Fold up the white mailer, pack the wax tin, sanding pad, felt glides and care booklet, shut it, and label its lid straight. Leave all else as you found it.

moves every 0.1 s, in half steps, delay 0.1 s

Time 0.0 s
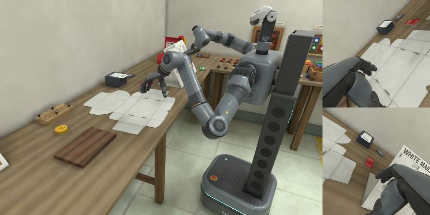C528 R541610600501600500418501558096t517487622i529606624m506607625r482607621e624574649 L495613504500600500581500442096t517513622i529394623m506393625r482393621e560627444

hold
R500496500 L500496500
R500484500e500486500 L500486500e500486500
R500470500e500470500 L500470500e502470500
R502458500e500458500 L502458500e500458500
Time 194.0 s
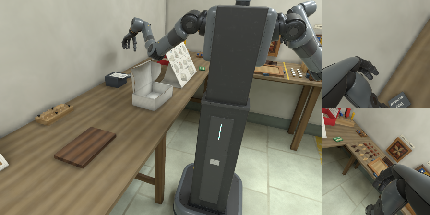C528 R693564591500600500512500599043t517517624i526576625m506577625r485578621e699579505 L443597669500600503569502428073t516498624i528409625m506409625r483408621e494577571

L482602503
L482602503
L482602503
L488604501
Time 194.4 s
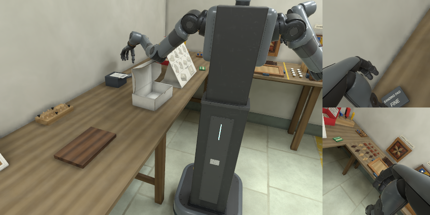C528 R693564591500600500512500599043t517517624i526576625m506577625r485578621e699579505 L439620669500600503569502428073t516498624i528409625m506409625r483408621e497580571

L494596500
L500560500
L504532500498500500500
hold
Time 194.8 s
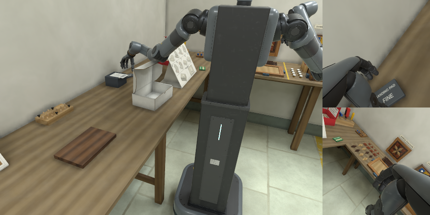C528 R694564590499600500512500599043t517517624i526576625m506577625r485578621e699579505 L438634669499600504569503428073t516498624i528409625m506409625r483408621e499580573

hold
hold
hold
L500510500
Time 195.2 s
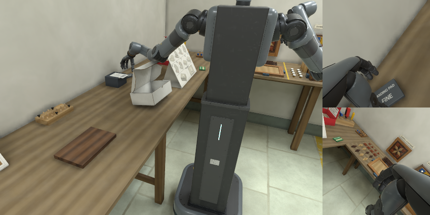C528 R693564591500600500512500599043t517517624i526576625m506577625r485578621e699579505 L438635670499600503569503428073t516498624i528409625m506409625r483408621e500580573

hold
L498516502
L496536502498498498500
L494560504
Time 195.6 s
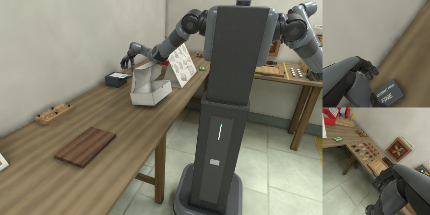C528 R694564591500600500512500599043t517517624i526576625m506577625r485578621e699579505 L438635670499600503569503428073t516498624i528409625m506409625r483408621e500580573

L494566506498498498500
L494564506
L496556502
L496544500
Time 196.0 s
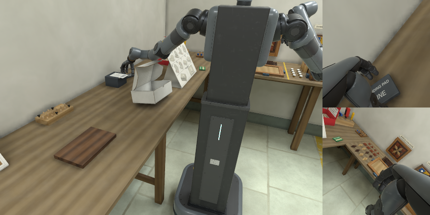C528 R694564591499600500513500599043t517517624i526576625m506577625r485578621e699579505 L437646671500600503570503429073t516498624i528409625m506409625r483408621e502577580

R494498506 L494520502
L498518494498498500500
Lt501495501m500497500
Lt501495501m500498500
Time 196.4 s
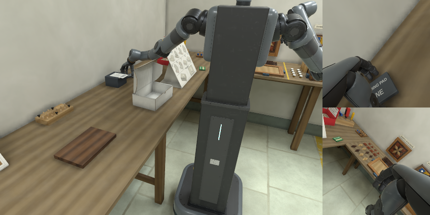C528 R694564591500600500513500599043t517517624i526576625m506577625r485578621e699579505 L437648671500600502570502429076t516501623i528409625m506409624r483408621e503575583

Lt501495501m500498500
Lt501494500i500503500m500502500r500503500
Lt500490500i499508500m500508500r501509500
Lt500487500i499512500m500512500r501512500
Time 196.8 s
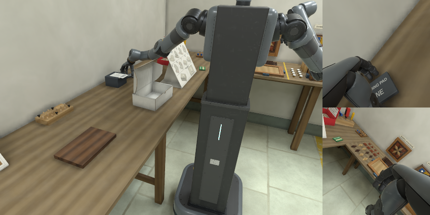C528 R693564591500600500513500599043t517517624i526576625m506577625r485578621e699579505 L437648671500600502571501429076t517501623i528409625m506409624r483409621e503575583

Lt500485501i499512500m500512501r501512500
Lt500485501i499512500m500512501r501512500
L500518498500500500500t500486501i499512500m500512501r501510500
Li500505500m500507500r500505500
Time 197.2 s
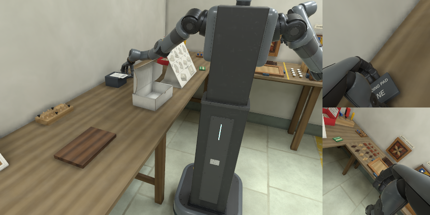C528 R694564591500600500512500599043t517517624i526576625m506577625r485578621e699579505 L437648671500600502571501429058t516496624i526423625m506420625r485423621e503575583

R496500504 Lt501500500i500500499m500506500r500499500
Lt501497500i500502500m500500499r500501500
Lt501492500i500505499m500501499
R498500502 Lt501487500i499508499m500502499
L502518496t501486500r500502499
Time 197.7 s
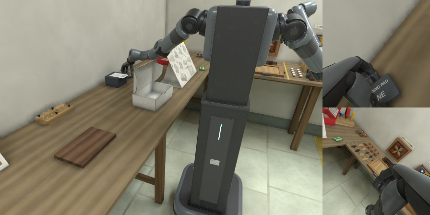C528 R693564591500600500512500599043t517517624i526576625m506577625r485578621e699579505 L436648671500600502570501429053t516496624i526426625m506427624r485427621e503575583

Lt501486500i499507499m500503500
Li499508499
hold
Lr500501500
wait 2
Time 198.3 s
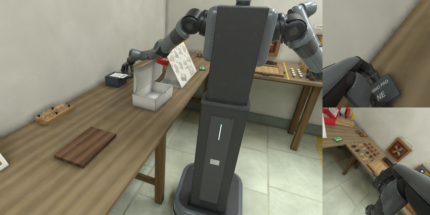C528 R693564591500600500512500599043t517517624i526576625m506577625r485578621e699579505 L437648671501600502570501429051t516495624i526428625m506427624r485427621e503575583

R498494504 L500512498
R498482504e500484502 L500500498e500488496
R498466504e500466500 L500482498e500470496
R498454502e502456502 L500458498e498462494
R500448498e504454506 L500444498e497464490
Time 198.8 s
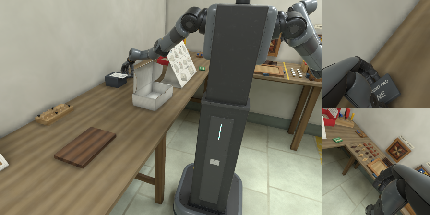C528 R693560592500600500512500599043t517517624i526576625m506577625r485578621e699576506 L437647671501600502571501429051t516495624i526428625m506427625r485427621e502572582

R502454496e502456502 L500450498e498462496
R500462500e500460498 L498460498e500460500
R498466502e496462496 L500466500e502458504
R498476502e495468492 L500476500e503454510
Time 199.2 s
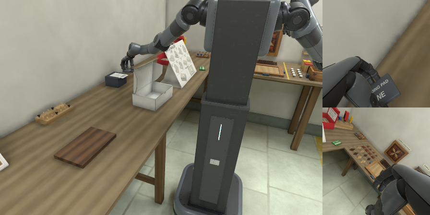C528 R693549591500600500513500599043t517517624i526576625m506577625r485578621e700566506 L437636670500600502571501429051t516494624i526428625m506427625r485427621e502564581

hold
hold
R502500498 L502500500
hold
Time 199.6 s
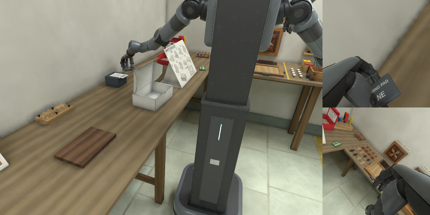C528 R693547592500600500513500599043t517517624i526576625m506577625r485578621e699562505 L436633670500600502571501429051t516494624i526428625m506427625r485427621e503558582

L500500502
L500486502
L500444500
L500408496
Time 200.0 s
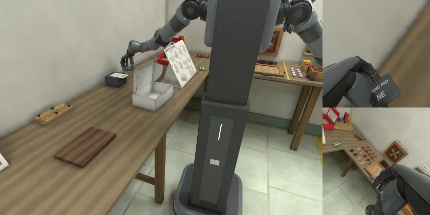C528 R693546592500600500512500599043t517517624i526576625m506577625r485578621e699562505 L437632671500600502571501429051t516494624i526428625m506427625r485427621e502559581

L505392492
L509392489
L513394487
L515394485500502498500
